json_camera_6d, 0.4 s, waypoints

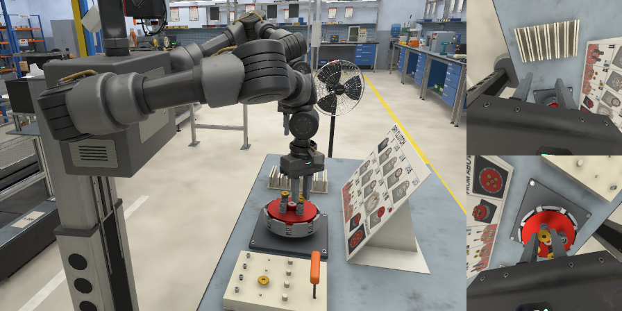R 183 111 926, 3 93 36, -90 18 -40, 25. L 211 -78 1178, 2 93 36, 83 18 -53, 46. Base. Camera 575, -2 -93 -36
{"right": {"position": [0.183, 0.111, 0.926], "rotation": [0.432, 0.313, -0.846, -0.902, 0.176, -0.395], "gripper": 0.025}, "left": {"position": [0.211, -0.078, 1.178], "rotation": [0.563, -0.308, 0.767, 0.826, 0.183, -0.533], "gripper": 0.046}, "base": [0.000, 0.000, 0.000]}

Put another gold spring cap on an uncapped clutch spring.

{"right": {"position": [0.183, 0.116, 0.928], "rotation": [0.432, 0.313, -0.846, -0.901, 0.177, -0.395], "gripper": 0.000}, "left": {"position": [0.211, -0.078, 1.178], "rotation": [0.563, -0.308, 0.767, 0.826, 0.183, -0.533], "gripper": 0.046}, "base": [0.000, 0.000, -0.001]}
